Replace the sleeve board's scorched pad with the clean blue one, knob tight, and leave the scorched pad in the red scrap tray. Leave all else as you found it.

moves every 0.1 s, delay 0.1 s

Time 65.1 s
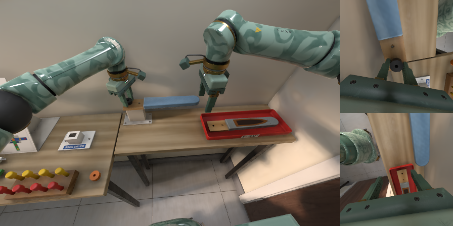C549 R528577332500600500492500600076e594528303 L450597350500600499466499406043e410545290

L500500500500453500500
L500500499500442500500
L500499499500439500500
L500499499500439499500
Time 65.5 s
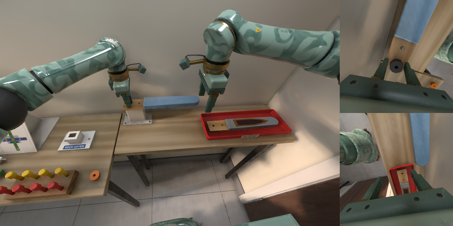C549 R528577332500600500492500600076e594528303 L450597350499600500542500409043e409541290

L500499499499440499500e499486500
L500499499499440500500
L500499500499441500500
L500500500500440499500
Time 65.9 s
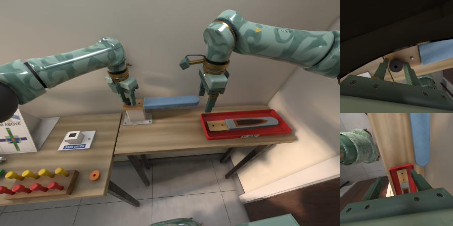C549 R528577332500600500492500600076e594528303 L450597350500600500597500477043e409535291

L500500499500440500500
L500499499499441500500
L500499499499440499500
L500499499500440499500
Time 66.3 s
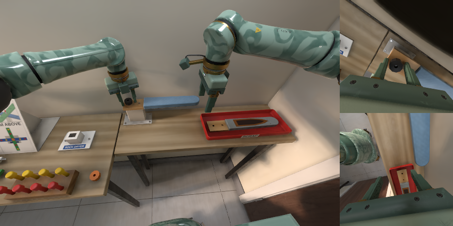C549 R528577332500600500492500600076e594528303 L450597350500600500579500562043e410531291

L500499499500445500500e503486500
L500499499499466500500
L500499500500491500479
L500499500500523500500
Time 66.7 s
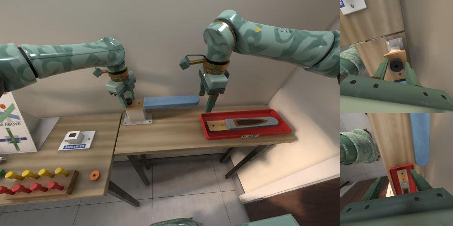C549 R528577332500600500492500600076e593528303 L450596350500600500538500592041e411527291

L500499500501548500500
L500499500501558500500
L500499500501560500500
L500499500501560500500e499510501
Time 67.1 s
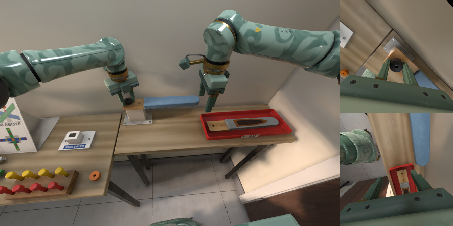C549 R528577332500600500492500600076e594528303 L449597350500600500592500539033e409532291

L501499501501561500500
L501499501501560500500
L501499501501560500500
L501499501501560499500
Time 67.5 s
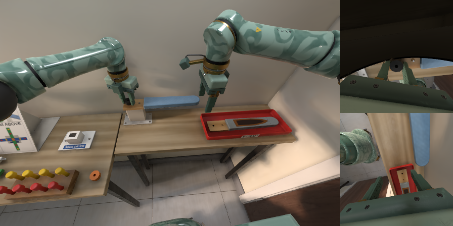C549 R528577332500600500492500600076e594528303 L449597350499600499588500452033e410537291

L501499501502561499500
L501499501502560499500
L502499501501560499500
L502499500501560500500e501508500
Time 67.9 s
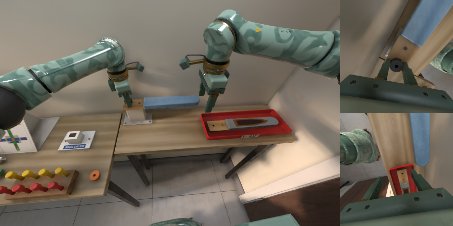C549 R528577332500600500492500600076e594528303 L449597350500600499517499401032e410542290

L502499500501556500500
L502499500501535499500
L502499500501509499510
L502499500501478500500
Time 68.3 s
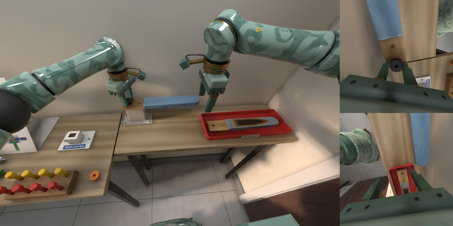C549 R528576332500600500492500600076e594528303 L449597350500600499466499406040e410544290

L501499500500453500500
L500499499500442499500
L500499499500440499500
L500500499499440500500
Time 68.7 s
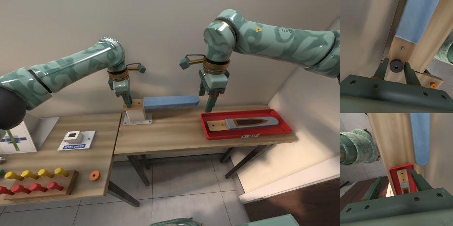C549 R528576332500600500492500600076e594528303 L450597350500600500542500409042e409540290

L500499500499439500500
L500499500500440500500
L499499499500440500500
L499499499499440500500
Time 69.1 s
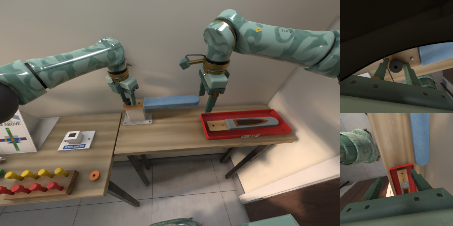C549 R528576332500600500492500600076e594528303 L450596350499600500597501477042e409535291

L500500499499440499500
L501499499500441499500e502486501
L500499499500441500500
L500499499499440500500
